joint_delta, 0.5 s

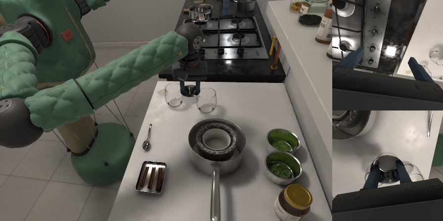R joints 89 56 -84 103 90 -95 131, 783 -340 1024, -1 0 -100, -100 -9 1, 40. L joints 103 28 -90 78 -80 99 -129, 904 97 1176, 0 0 -100, 0 -100 0, 110. Torso joints 647. Camera 857 -945 1507, -20 71 -67, 98 18 -11

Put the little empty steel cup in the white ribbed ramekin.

R502507501368486498359505 L502500501499501502499500 T497
